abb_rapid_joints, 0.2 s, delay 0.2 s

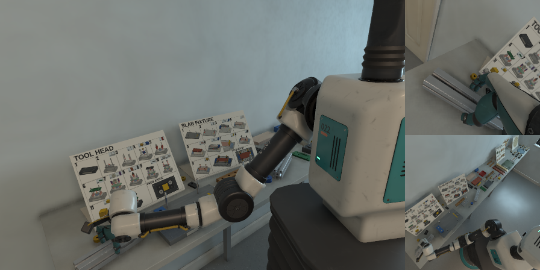R joints 34 -2 53 -33 -66 59, 606 -288 43, 0 -1 -100, 64 -77 1, 62, tips 15 8 124, 24 85 125, 6 85 125, -10 40 66, -21 39 59. Torso joints 462. Base. Camera 369 426 664, -11 -93 -35, -99 13 -4
MoveAbsJ [34.4,-2.1,53.4,-33.1,-65.9,58.7], vmax, fine, tool0;
g_MoveTo 62.2;
Set_thumb [15.2,8.1,124.5];
Set_index [23.9,85.3,125.2];
Set_middle [6.3,85.3,125.5];
Set_ring [-9.8,40.3,65.8];
Set_little [-21.0,39.0,59.3];
Set_torso [461.8];
Set_base [0.0,0.0,0.0];

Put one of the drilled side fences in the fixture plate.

g_MoveTo 51.0;
Set_thumb [15.2,13.1,124.4];
Set_index [23.9,79.3,125.2];
Set_middle [6.3,80.3,125.5];
Set_ring [-9.9,40.2,65.8];
Set_little [-20.7,39.1,59.4];
Set_base [-0.2,0.0,0.0];
